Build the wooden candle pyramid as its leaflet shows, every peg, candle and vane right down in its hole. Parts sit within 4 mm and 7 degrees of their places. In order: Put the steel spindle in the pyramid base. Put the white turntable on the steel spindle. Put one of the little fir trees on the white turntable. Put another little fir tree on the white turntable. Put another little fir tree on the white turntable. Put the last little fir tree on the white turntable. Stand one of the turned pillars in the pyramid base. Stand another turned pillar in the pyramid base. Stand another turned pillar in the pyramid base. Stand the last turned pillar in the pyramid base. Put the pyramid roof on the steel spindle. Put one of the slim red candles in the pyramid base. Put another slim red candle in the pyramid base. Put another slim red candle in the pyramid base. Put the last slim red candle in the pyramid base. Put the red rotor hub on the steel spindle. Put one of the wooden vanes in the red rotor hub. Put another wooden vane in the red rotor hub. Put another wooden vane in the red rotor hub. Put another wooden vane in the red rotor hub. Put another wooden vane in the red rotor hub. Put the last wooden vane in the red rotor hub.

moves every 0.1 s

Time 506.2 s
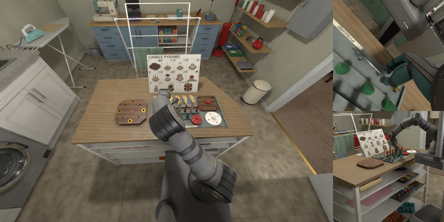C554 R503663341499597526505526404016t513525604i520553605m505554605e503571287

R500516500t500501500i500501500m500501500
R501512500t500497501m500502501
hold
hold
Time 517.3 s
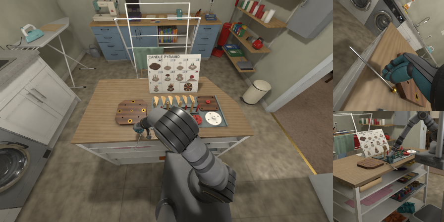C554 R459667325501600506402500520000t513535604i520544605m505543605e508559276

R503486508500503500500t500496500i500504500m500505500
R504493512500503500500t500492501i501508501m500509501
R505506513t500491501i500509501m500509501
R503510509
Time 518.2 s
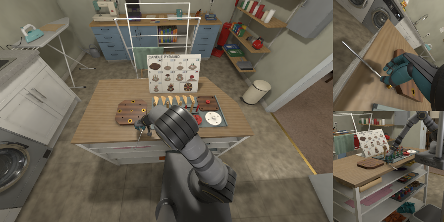C554 R460666329501600506403500523015t513526605i520553606m505553605e508560278

R502513499
R502517499
R502515500
R501509500
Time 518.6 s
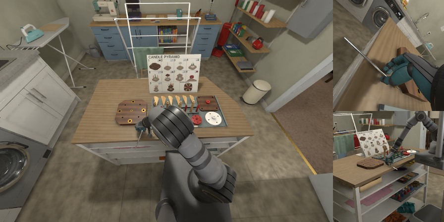C554 R460672329502600505403500524015t513525605i520553606m505553605e506563280

hold
Ri500501500
hold
Rt500499500
Rt500506500i500495500m500495500
hold
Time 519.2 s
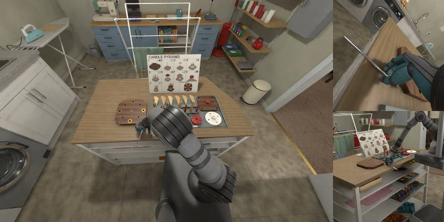C554 R460672329501600505403500524014t512526605i520553605m505553605e505563280

Ri500495500m500495500
Rt500507500i500494500m500495500
Rt501507499i500495500m500495500
Rt501508499i500494500m500494500
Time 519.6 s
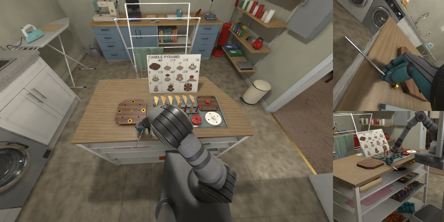C554 R460672329502600505403500524004t512529606i520546606m505546606e505563280

Rt501507498i500498499m500499499
Rt501508497i499498498m500499498
hold
Ri499499498m500499499
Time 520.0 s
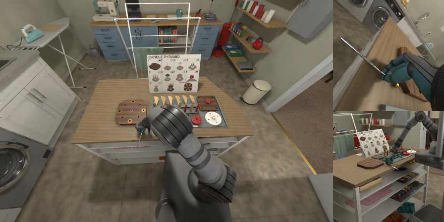C554 R460672329502600505403500524002t512530605i520545606m506546605e505563280

Rt501507498
R501502501
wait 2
R501500501
R501498501
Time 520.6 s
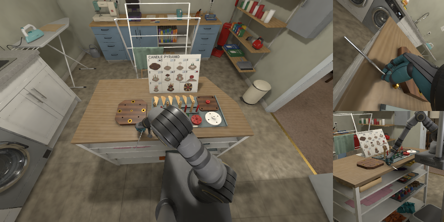C554 R460672329502600505403500524003t512531605i520546605m506546605e505563280

R500495501
R501490500
R501486500e504493493
R501484500e504492492
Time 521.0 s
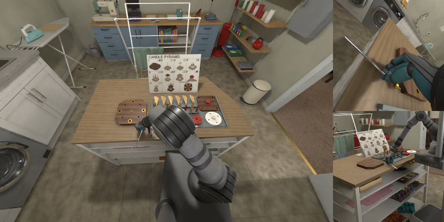C554 R460669329502600505403500524002t512531605i520546605m506546605e507561279

R501488500
hold
hold
hold
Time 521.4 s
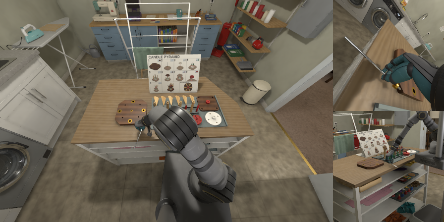C554 R460667329502600505403500524002t512531605i520546605m506546605e508560277

R498496505499505505500
R496492509497511510500
R494487515494518517500
R492485518492522521500
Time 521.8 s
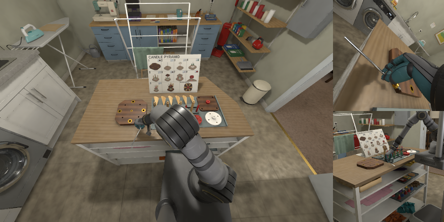C554 R458664332491600502407491536002t512531605i520546605m506546605e509560279

R490483520492525524500
R490483520492526525500
R490482521492526525500
R490483520492526525500
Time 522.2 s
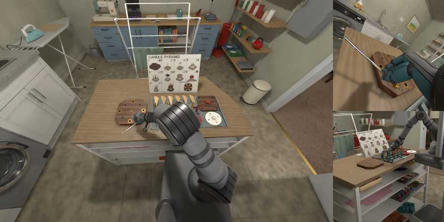C554 R454659338464593499427472563002t512531605i520546605m506546605e510560281

R490483520492526524500e493505500
R490483519492526524500e491506498
R489483519492526525500
R489484518492526525500
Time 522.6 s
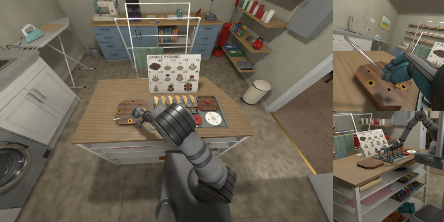C554 R448651347434575508468463587002t512531605i520546605m506546605e507562281

R489484518492526525500
R488484518492526524500
R487484518491526524500
R487484518491526525500
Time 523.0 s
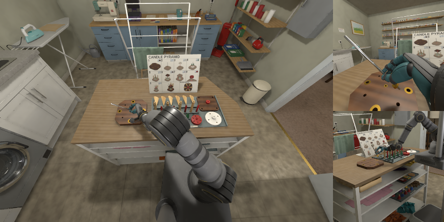C554 R443644354419553526511470595002t512531605i520546605m506546605e504565281

R487484517492527525500
R487487517494527525500
R488494516497527524500t500505499m499497499
R490504515500528523500e475534501
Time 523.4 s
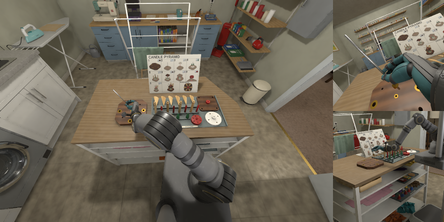C554 R438639362419529551550488586003t512531605i520546605m505546605e499570281

R493517512504529521500e471548503
R496526510508528519500
R500529507509524515500
R502525505509519510500
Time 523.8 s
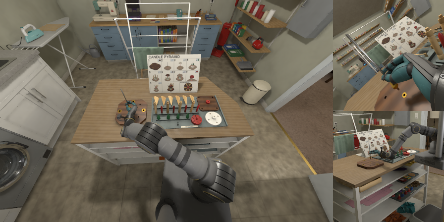C554 R436645367435508576576498565003t512531605i520546605m505546605e489590282

R502515502505511506500
hold
hold
hold
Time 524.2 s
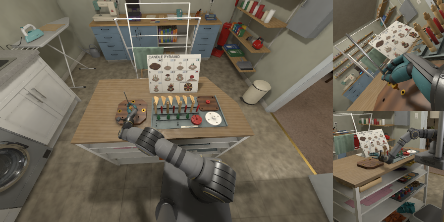C554 R437650368446499584584500554003t512531605i520546605m505546605e487599283

hold
R500503500498500497500
R500506500496500495500
R501509500496500495500
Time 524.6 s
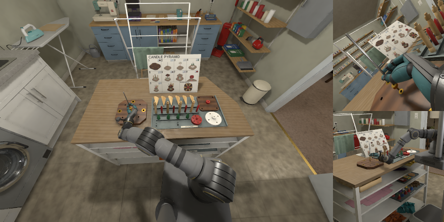C554 R437652367446504584584499554003t512531605i520546605m505546605e487599283

R501509501
R501509501
R501509501
R501508500
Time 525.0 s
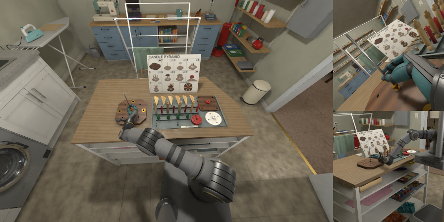C554 R437655368446506584584498554003t512531605i520546605m505546605e487601284

R501507500
hold
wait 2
Rt500503499i500499499m500499499
Rt499500500i500499500m500499500
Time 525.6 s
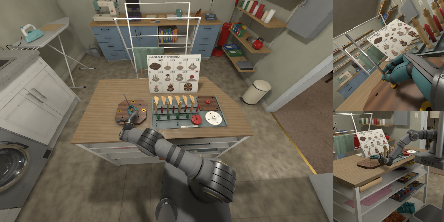C554 R437657368446506584584498554003t512531605i520546605m505546605e487603284

Rt500499500i500501500m500501500
Rt500498500i500502500m500502500
Rt500498500i500503500m500503500
Rt500497500i500503500m500503500
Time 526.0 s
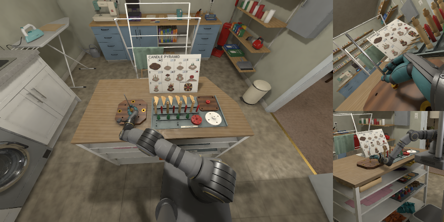C554 R437657368446506584584498554007t512529605i520548605m505548605e487603284

Rt500492499i500508500m500508500
Rt501488499i500513500m500513500
Rt501486499i500515500m500515500
Ri500510500
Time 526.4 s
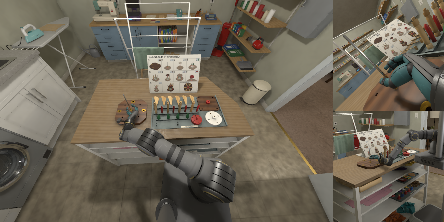C554 R437657368446506584584498554025t512520605i520558605m505558605e487603284

hold
Rt500498500
hold
hold
R501495500
